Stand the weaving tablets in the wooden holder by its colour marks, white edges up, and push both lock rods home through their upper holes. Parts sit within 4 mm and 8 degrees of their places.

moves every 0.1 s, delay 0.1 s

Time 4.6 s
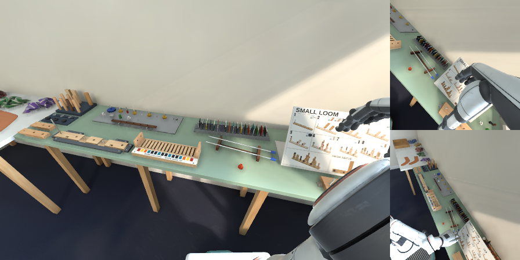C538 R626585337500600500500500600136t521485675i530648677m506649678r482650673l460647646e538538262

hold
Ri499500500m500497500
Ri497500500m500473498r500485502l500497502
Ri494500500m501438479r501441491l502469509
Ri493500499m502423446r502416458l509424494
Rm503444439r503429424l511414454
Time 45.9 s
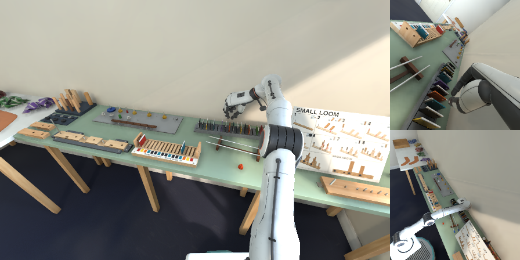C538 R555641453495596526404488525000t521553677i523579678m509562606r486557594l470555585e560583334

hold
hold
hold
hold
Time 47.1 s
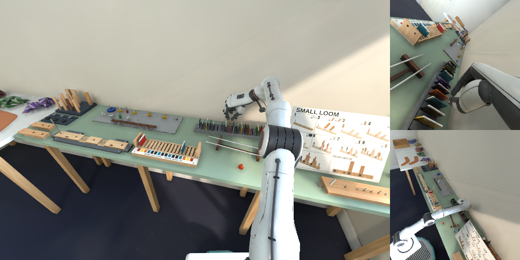C538 R555641453495596526404488525000t521553677i523579678m509562606r486557594l470555585e560583334

hold
hold
hold
hold
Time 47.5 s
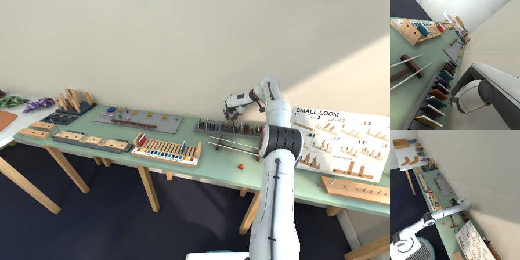C538 R555641453495596526404488525000t521553677i523579678m509562606r486557594l470555585e560583334

R500502498
R499505498
R499508498
R500510499
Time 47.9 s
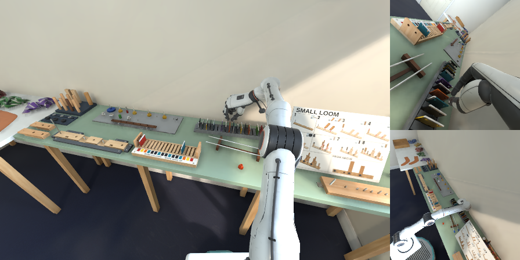C538 R554644453495596526404488525000t521553677i523579678m509562606r486557594l470555585e560582334

R500509499
R500508499
R500504499
Ri500501501
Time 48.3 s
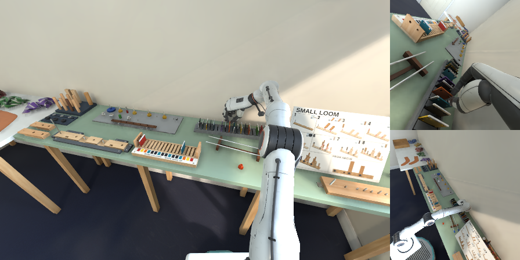C538 R554647453495596526404488525000t521554676i523579677m509562606r486557594l470555585e560583334

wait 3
Rt500500501i500499500
Rt500504500i500495500
Rt500505500
R499495494t500502499i500498499
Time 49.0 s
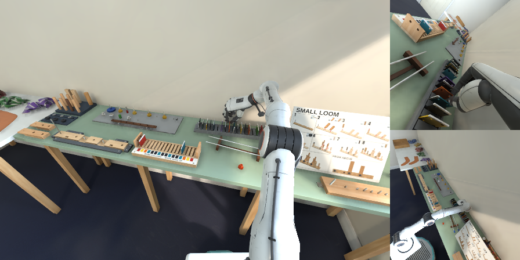C538 R555647453495596526404488525000t521556677i523577679m509562606r486557594l470555585e560583334

R497489488t501505498i501495497m500500498r500500498l500500498
R496485482t502509497i502491496m500499495r500500496l501500496
R496486479t502510497r500500496l501501496
R496488477m500500495r500500496l501501496
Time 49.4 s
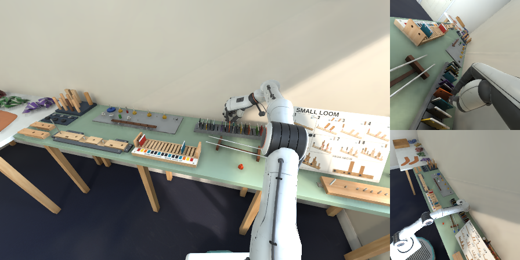C538 R553643448495596527404488525000t521557676i523576678m509561602r486557591l470556582e558573328

R496492477i501491497m500500495r500500496l501501496
R495496476r500500496
R495499476m500500496r500501496l500501497
R495502476m500500496r500501496l500501497
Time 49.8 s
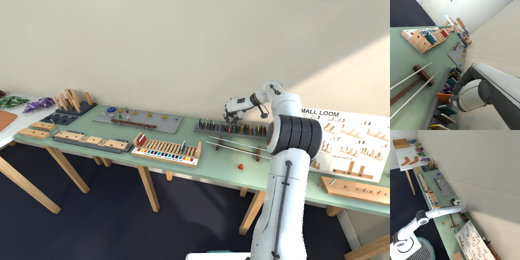C538 R551640438495596527404488525000t521557676i523576678m509561597r486557586l470557577e556563319

R495504476
R496498478m500500496r499501496l500501497
R497489483
R498476488m500501497r499501497l500501498
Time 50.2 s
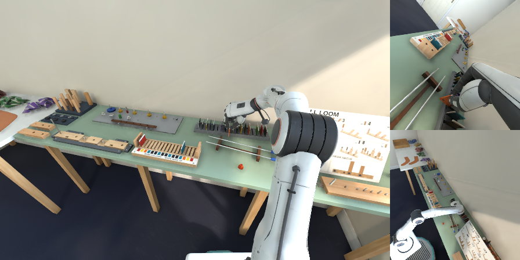C538 R550640429495596527404488525000t521557676i523576678m509562592r486558582l469558574e554556312

R498465491m500502498r500502498l500501499
R494461493
R488466493
R476479492500500500500
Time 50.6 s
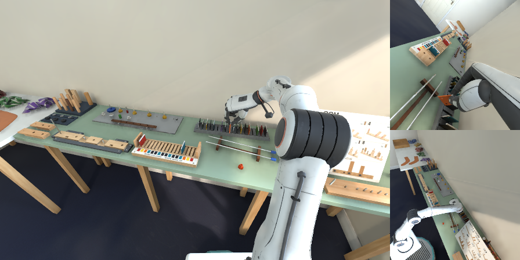C538 R547626425495596527404488525000t521557676i523576678m509564590r486560580l469559572e552552306

R462490492501500500500
R452497492502500500500
R448499491
R447499491502500500500
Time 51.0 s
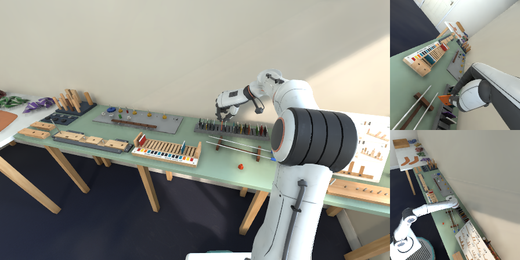C538 R530623422496596528404488525000t521557676i523576678m509564590r486560579l469559572e544547300

R447499491502501500500
R448499491502501500500
R447499491502500500500
R447499491502500501500
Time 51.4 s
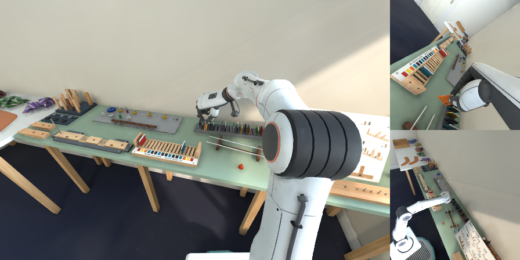C538 R507623419497595530404489526000t521557676i523576678m509564590r486560579l469559572e538544294

R448499490502501501500
R447499490503501500500
R447499491
R447499491502500501500
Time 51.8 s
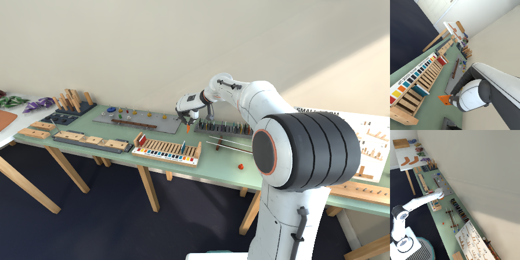C538 R484623416498595533404489527000t521557676i523576678m509564590r486560579l469559572e532543290

R447498491502500501500
R447498491502500501500
R447499491503500501500
R448499491
